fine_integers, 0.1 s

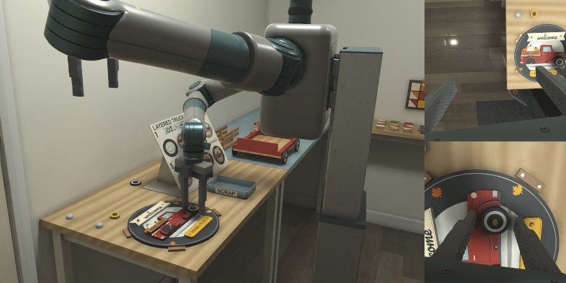R 357 24 38, 0 0 -100, -96 28 0, 62. L 485 330 479, 0 0 -100, 0 -100 0, 128. Base. Camera -116 1121 636, 33 -90 -29, -93 -36 2
35677,2393,3813,18825,-25149,34,6165,48521,33024,47886,31405,8,-29,12800,0,0,0

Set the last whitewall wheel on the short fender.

35762,2379,5037,18824,-25166,37,6165,48519,33006,47893,31407,8,-37,12800,1,6,3
